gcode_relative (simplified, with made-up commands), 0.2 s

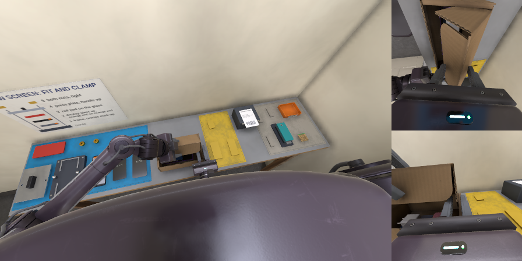R 387 -90 95, 100 1 -2, 1 -100 0, 18. L 391 17 147, 27 -42 -87, 96 1 29, 54. Base. Head -11 61. Camera 119 -12 795, 47 -10 -88, -20 -98 0

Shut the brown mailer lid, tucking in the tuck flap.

T1 G91 G1 X-29.8 Y-9.3 Z-1.3 A2.5 B0.1 C0.0 S18.1
T2 G91 G1 X-0.3 Y0.2 Z0.2 A0.0 B0.0 C0.0 S56.8
